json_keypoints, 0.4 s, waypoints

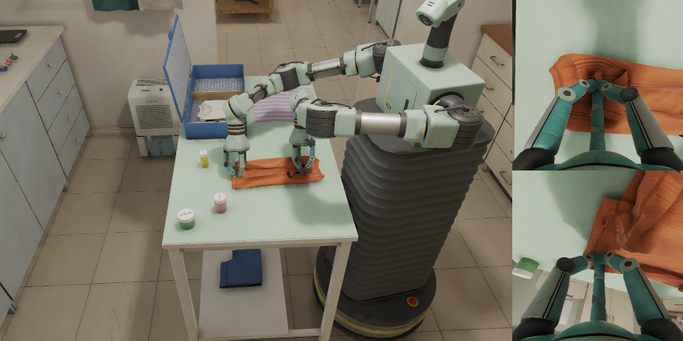R 611 -96 870, 8 45 -89, -95 29 6, 0, tips 0 -7 148, 4 3 146, -6 7 148. L 377 -79 877, 7 37 -93, 84 48 25, 2, tips 0 7 148, 8 -5 149, -9 -6 148. Base. Camera 777 989 1855, -16 -73 -66, -98 22 -1
{"right": {"points": [601.6, -149.8, 977.4, 621.0, -99.2, 869.9, 601.9, -93.3, 871.0], "thumb": [0.0, -6.9, 147.8], "index": [4.2, 3.1, 145.8], "middle": [-6.3, 7.1, 148.0]}, "left": {"points": [369.4, -123.3, 987.9, 386.7, -73.4, 879.6, 368.2, -84.0, 873.9], "thumb": [0.0, 7.1, 148.1], "index": [7.5, -5.0, 148.8], "middle": [-9.5, -5.6, 148.3]}, "base": [0.0, 0.0, 0.000]}

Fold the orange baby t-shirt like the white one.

{"right": {"points": [601.7, -150.0, 977.2, 621.0, -99.4, 869.6, 601.9, -93.6, 870.8], "thumb": [0.0, 3.2, 142.4], "index": [-3.0, -1.6, 141.2], "middle": [4.1, -2.3, 140.7]}, "left": {"points": [369.1, -123.8, 987.6, 385.5, -74.4, 878.9, 368.7, -84.1, 873.9], "thumb": [0.0, -3.0, 142.6], "index": [-5.9, 3.5, 140.3], "middle": [4.1, 2.4, 140.6]}, "base": [0.0, -0.1, 0.000]}
